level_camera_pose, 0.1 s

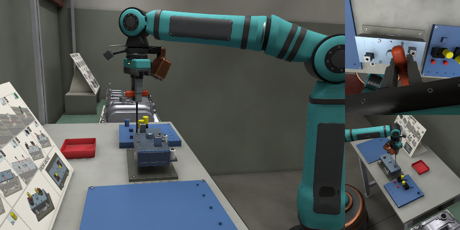R -108 150 854, 1 100 0, -48 0 87, 17. Camera 1241, 1 23 97, 100 -3 0
R473538464501600500452500587017

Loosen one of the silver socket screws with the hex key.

R473538464500600500452500587000
